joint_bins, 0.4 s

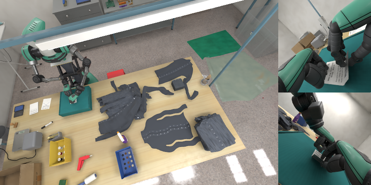R joints 54 11 -78 95 -24 -72 80, 552 110 106, 59 9 -80, 80 11 60, 2, tips 14 39 125, 21 56 125, 4 55 124, -12 52 121, -27 55 110. L joints 59 36 -53 67 111 -47 -65, 635 108 90, 19 -38 -91, -40 81 -42, 0, tips 21 -44 80, 17 -49 125, 6 -43 74, -10 -41 66, -22 -39 60. Torso joints 229. Base. Camera 1407 835 1450, -44 4 -90, 24 97 -8

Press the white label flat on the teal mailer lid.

128 128 128 129 128 128 128 83 129 114 127 128 136 129 128 137 129 128 140 128 128 139 128 128 129 128 129 128 128 129 0 128 128 128 128 129 127 128 128 128 128 128 128 128 128 128 128 128 128 128
